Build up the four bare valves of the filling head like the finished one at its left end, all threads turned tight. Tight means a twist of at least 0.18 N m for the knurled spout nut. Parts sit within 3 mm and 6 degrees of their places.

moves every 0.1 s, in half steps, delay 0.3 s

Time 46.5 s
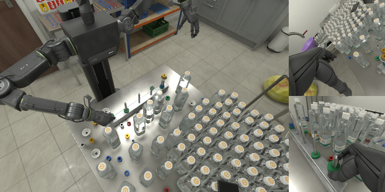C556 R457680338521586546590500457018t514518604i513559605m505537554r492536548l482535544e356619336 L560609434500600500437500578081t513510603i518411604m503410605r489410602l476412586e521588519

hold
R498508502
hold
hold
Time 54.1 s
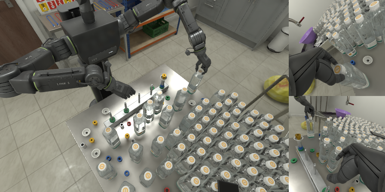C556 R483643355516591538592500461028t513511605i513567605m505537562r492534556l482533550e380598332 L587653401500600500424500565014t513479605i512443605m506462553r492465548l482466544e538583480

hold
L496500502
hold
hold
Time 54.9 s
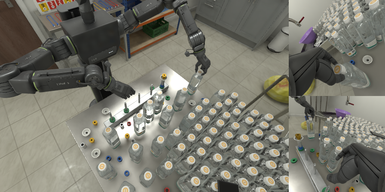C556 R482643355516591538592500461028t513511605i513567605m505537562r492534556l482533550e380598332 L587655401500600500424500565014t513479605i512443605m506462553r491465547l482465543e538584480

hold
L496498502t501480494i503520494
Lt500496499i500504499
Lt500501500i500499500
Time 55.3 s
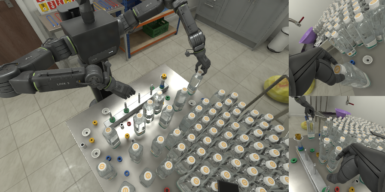C556 R483643355516591538592500461028t513511605i513567605m505537562r492534556l482533550e380598332 L587655401500600500424500565014t513479605i512443605m506462553r491465547l482465543e538584480

Lt500502500i500499500
Lt500502500i500499500
Lt500502500i500498500
Lt500507500i500493500m500501503r500500501l500500501
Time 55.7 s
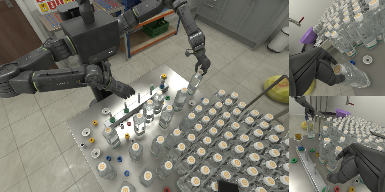C556 R482643355516591538592500461028t513511605i513567605m505537562r492534556l482533550e380598332 L587655401500600500424500565017t513481605i512441605m506462553r491465547l482465543e538584480

Li501491500m500501506r501502503l501502502
Lt500504500i501495500m500501507r500501505l500502504
Li500499500r500501503l500501502
L496490498498500500500i500502500m500500504r500500502l500500502
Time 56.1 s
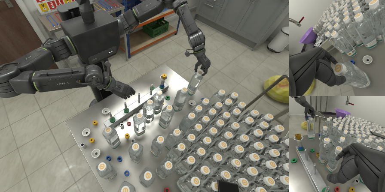C556 R483643355516591538592500461028t513511605i513567605m505537562r492534556l482533550e380598332 L587655401500600500424500565023t513485605i512436606m506463554r491465548l482465544e538584480

L490470495494498502500r500500502
L479452486491496507500l501500501
L457440469485492511500r500500502l500500501
L442444457483492513500r500500502l500500501
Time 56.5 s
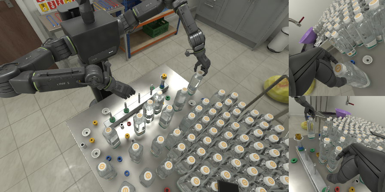C556 R483643355516591538592500461028t513511605i513567605m505537562r492534556l482533550e380598332 L587654401500600500424500565027t512488605i513434606m506464561r492466552l482467547e538584480

L438454453487494511500l500500501
L447470460491496509500l501500501
L466482475r500500501l501500501
Ll500500501
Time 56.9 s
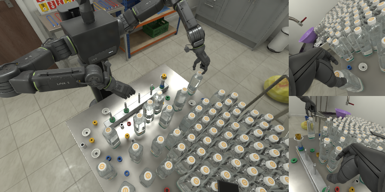C556 R483643355516591538592500461028t513511605i513567605m505537562r492534556l482533550e380598332 L581645396494599492422501562026t512488605i513434606m506464562r492466554l482467548e537582481

Ll500500501
hold
hold
hold
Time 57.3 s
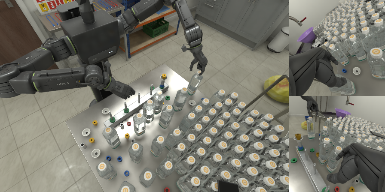C556 R482643354516591538592500461028t513511605i513567605m505537562r492534556l482533550e380598332 L575643391492599489421500561026t512488605i513434606m506464562r492466555l482467549e535579479

L500498504
L505494512500498498500
L514488525500496498500e495496512
L524480542498492498500e492494525
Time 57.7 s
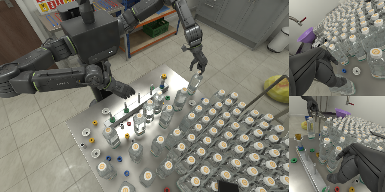C556 R482643355516591538592500461028t513511605i513567605m505537562r492534556l482533550e380598332 L575643391491599489421500561026t512488605i513434606m506464562r492466556l482467550e535579479

L533474559496488498500e489494539
L541468577496484498500e486496551
L546466593494482500500e483498564
L547468604494480502500e482504572
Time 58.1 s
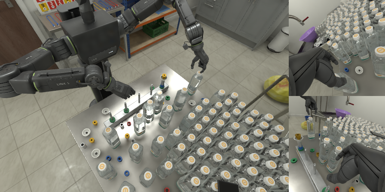C556 R483643354516591538592500461028t513511605i513567605m505537562r492534556l482533550e380598332 L577641394492599488420501560026t512488605i513434606m506464562r492466556l482467550e535578481

L546472617490478505500e479510580
L540480623489478507500e477522588
L533492626487478511500e476532592
L522504621483480515500e477546590
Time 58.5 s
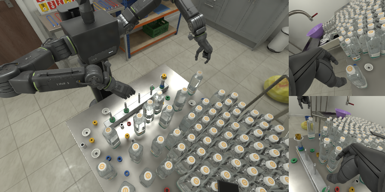C556 R482643355516591538592500461028t513511605i513567605m505537562r492534556l482533550e380598332 L585636407493599484415503552026t512488605i513434606m506464562r492466556l482467550e532578492

L509520610482484520500
L498536591478490522500
L486548567476496524500e490582569
L473556538474504526500e497592556
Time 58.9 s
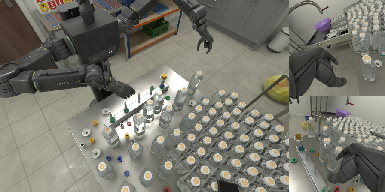C556 R483643355516591538592500461028t513511605i513567605m505537562r492534556l482533550e380598332 L591634429490596474408501540026t512488605i513434606m506464562r492466556l482467550e528583507

L460560505474512528500e507600540
L448560474472520528500e518604521
L439552443472526526500e524600504
R498500500 L431538419474534522500e533594485
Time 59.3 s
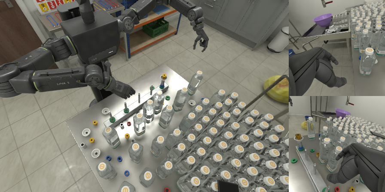C556 R483643355516591538592500461028t513511605i513567605m505537562r492534556l482533550e380598332 L589642440478589460408494538026t512488605i513434606m506464562r492466556l482467550e526595520

L424522402475540518500e540578471
L419504390477544512500e542562454
L414490387481546508500e544546444
L410476389482548503500e545536438
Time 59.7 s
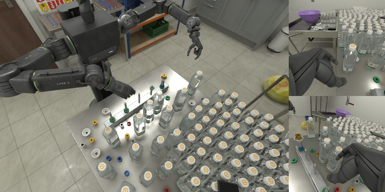C556 R483643355516591538592500461028t513511605i513567605m505537562r492534556l482533550e380598332 L579650431459577452416488553026t512488605i513434606m506464562r492466556l482467550e528611522

Re502498502 L411468397486548499500e543516434
L412460407490548495500e539500433
Re502496502 L415454417493546491500e537480433
L418450427497544486500e531468433
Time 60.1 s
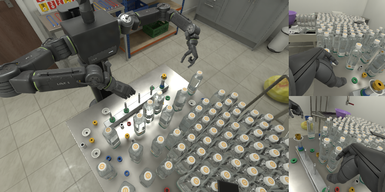C556 R483643355516591538592500461028t513511605i513567605m505537562r492534556l482533550e380598332 L565649412443570457433491574026t512488605i513434606m506464562r492466556l482467550e535620514

Re502506498 L429454442499538486500e521460440
L440458455501534484500e518454448
L449460466501528484500e513458459
L458464475501524486500e507458467
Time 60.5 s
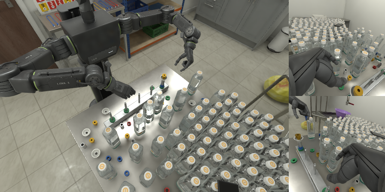C556 R483643355516591538592500461028t513511605i513567605m505537562r492534556l482533550e380597332 L552642399437572470454497589026t512488605i513434606m506464562r492466556l482467550e541619504

L464470483501520488500e505462469
L471476488503516488500e502464478
L479480492503512490500e501472484
L486486495e501478486
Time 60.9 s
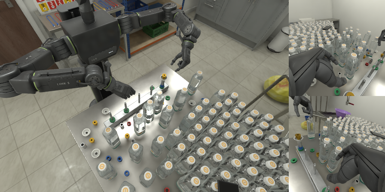C556 R483643355516591538592500461028t513511605i513567605m505537562r492534556l482533550e380598332 L544637394440577480468500595026t512488605i513434606m506464562r492466556l482467550e543612497

L490490497500504496500
L494494500500502498500
hold
hold
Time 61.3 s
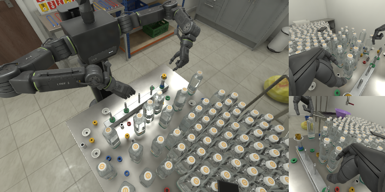C556 R483643355516591538592500461028t513511605i513567605m505537562r492534556l482533550e380598332 L541634393443581485475500597026t512488605i513434606m506464562r492466556l482467550e543607494

hold
L502526498t500502500i500498500
L508556495
L513594491
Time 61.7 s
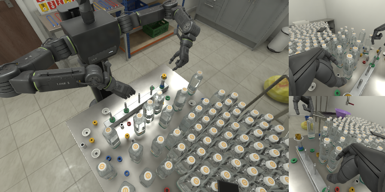C556 R483643355516591538592500461028t513511605i513567605m505537562r492534556l482533550e380598332 L541634393443581486475500597026t512488605i513434606m506464562r492466556l482467550e543606494

L519618488
L521632488e512534473
L521638488e511532469
L517640491
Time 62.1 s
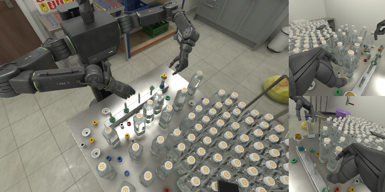C556 R483643355516591538592500461028t513511605i513567605m505537562r492534556l482533550e380598332 L542643392443581486476500597029t512489605i513433606m506464562r492466556l482467550e544609493

L515642491
L513638493
L510632495
L506614498
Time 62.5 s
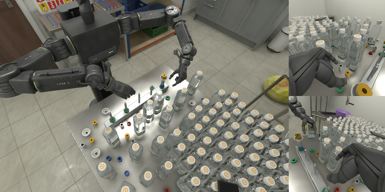C556 R483643355516591538592500461028t513511605i513567605m505537562r492534556l482533550e380598332 L546666389442581486476500597029t512489605i513432606m506464562r492466556l482467550e546614489

L502590500
L500556500
L498528502
hold
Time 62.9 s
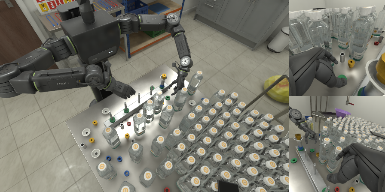C556 R483643355516591538592500461028t513511605i513567605m505537562r492534556l482533550e380598332 L548687388443581486476500597029t512489605i513432606m506464562r492466556l482467550e547623483

hold
hold
hold
hold
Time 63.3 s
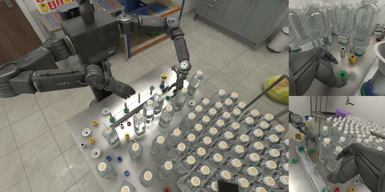C556 R483643355516591538592500461028t513511605i513567605m505537562r492534556l482533550e380598332 L548692388443581486475500597029t512489605i513432606m506464562r492466556l482467550e547627482

hold
L496496500
hold
hold
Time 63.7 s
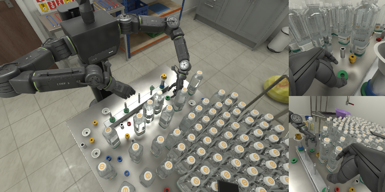C556 R483643355516591538592500461028t513511605i513567605m505537562r492534556l482533550e380598332 L548692388443581486475500597029t512489605i513432606m506464562r492466556l482467550e547627482

L498498500
hold
hold
L494516499
